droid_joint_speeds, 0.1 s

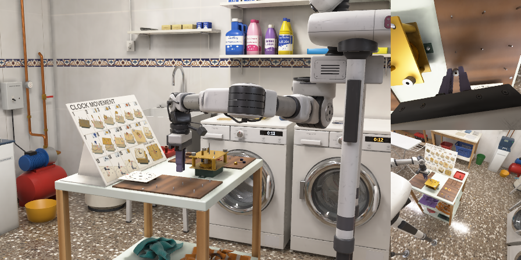R joints -74 99 92 118 83 84 -48, 657 114 39, 0 0 -100, -8 100 0, 14. Torso joints 623. Base. Camera 53 1456 403, 37 -91 -16, -93 -38 0

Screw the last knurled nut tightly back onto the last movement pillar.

[-0.18, 0.31, -0.31, 0.43, -0.38, -0.01, -1.83, 1.00, 0.000, 0.000, 0.000, 0.00]
